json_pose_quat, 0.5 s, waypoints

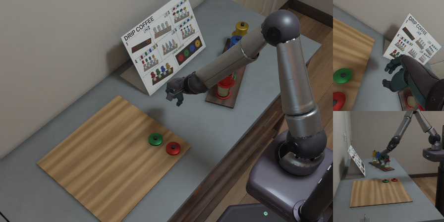R 562 7 1010, 0 0 -100, 96 -27 0, 24, tips 15 27 124, 24 66 126, 6 66 125, -10 40 66, -21 39 60. Base. Camera -11 747 2180, 39 -46 -80, -76 -65 0
{"arm": {"position": [0.562, 0.007, 1.010], "rotation": [0.002, 0.798, 0.603, -0.001], "gripper": 0.024, "thumb": [0.015, 0.027, 0.124], "index": [0.024, 0.066, 0.126], "middle": [0.006, 0.066, 0.125], "ring": [-0.010, 0.040, 0.066], "little": [-0.021, 0.039, 0.060]}, "base": [0.000, 0.000, 0.000]}

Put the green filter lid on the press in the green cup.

{"arm": {"position": [0.562, 0.134, 0.967], "rotation": [0.003, 0.756, 0.655, -0.001], "middle": [0.006, 0.067, 0.125]}}
